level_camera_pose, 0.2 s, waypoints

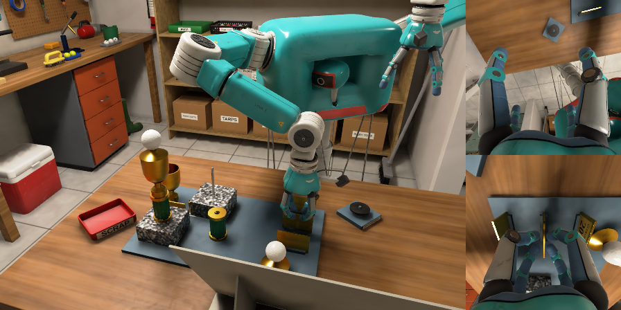R 147 523 661, -1 100 0, -89 0 -46, 19, tips 0 -16 122, 16 0 122, 0 16 122, -16 0 122. L 398 238 768, 0 100 0, -96 0 -28, 126, tips 0 73 123, 73 0 123, 0 -73 123, -73 0 123. Camera 586, -1 48 88, 100 2 0
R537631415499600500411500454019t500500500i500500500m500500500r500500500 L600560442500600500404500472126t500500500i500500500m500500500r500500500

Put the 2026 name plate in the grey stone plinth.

R537631415499600500411500454009t500506497i492500496m500491496r508500496 L600559442500600500404500472126
